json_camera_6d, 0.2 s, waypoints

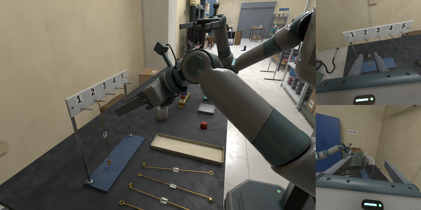R 171 -379 820, -69 40 -61, -72 -29 63, 128. L -101 7 515, -75 34 56, 40 -43 81, 42. Camera 528, -1 -90 -44
{"right": {"position": [0.171, -0.379, 0.820], "rotation": [-0.074, -0.873, -0.482, -0.723, -0.285, 0.629], "gripper": 0.128}, "left": {"position": [-0.101, 0.007, 0.515], "rotation": [-0.520, -0.833, -0.189, 0.402, -0.433, 0.807], "gripper": 0.042}}

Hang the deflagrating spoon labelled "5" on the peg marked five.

{"right": {"position": [0.171, -0.379, 0.819], "rotation": [-0.072, -0.874, -0.481, -0.724, -0.285, 0.627], "gripper": 0.128}, "left": {"position": [-0.122, 0.014, 0.534], "rotation": [-0.541, -0.821, -0.180, 0.366, -0.423, 0.829], "gripper": 0.042}}
